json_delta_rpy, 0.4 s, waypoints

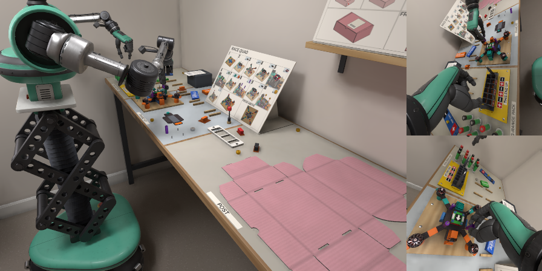R 477 38 110, -1 -1 -100, 25 97 -2, 3, tips 15 37 124, 23 56 125, 6 54 126, -10 42 59, -22 41 53. L 382 354 185, 0 0 -100, -63 77 0, 21, tips 15 -22 125, 15 -72 126, 6 -43 74, -10 -40 66, -22 -39 60. Base. Camera 41 -1194 494, 42 78 -47, 88 -47 -1

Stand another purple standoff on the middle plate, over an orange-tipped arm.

{"right": {"position": {"x": 0.0, "y": 0.0, "z": -8.0}, "grip": 0.01, "thumb": {"thumb_x": -0.3, "thumb_y": 5.2, "thumb_z": -1.6}, "index": {"index_x": -0.4, "index_y": -3.0, "index_z": -1.0}, "middle": {"middle_x": 0.1, "middle_y": -4.1, "middle_z": -2.2}, "ring": {"ring_x": -0.2, "ring_y": 0.5, "ring_z": -0.6}, "little": {"little_x": 0.6, "little_y": 0.0, "little_z": -0.4}}, "left": {"position": {"x": 0.1, "y": -0.5, "z": 0.1}, "thumb": {"thumb_x": -0.1, "thumb_y": 0.3, "thumb_z": 0.0}, "index": {"index_x": -0.2, "index_y": 0.4, "index_z": -0.1}, "middle": {"middle_x": -0.2, "middle_y": -0.5, "middle_z": -0.3}, "ring": {"ring_x": -0.1, "ring_y": 0.0, "ring_z": -0.1}, "little": {"little_x": 0.3, "little_y": 0.0, "little_z": 0.1}}, "base": {"forward": 0.7, "left": 0.2, "turn_left": 0.0}}
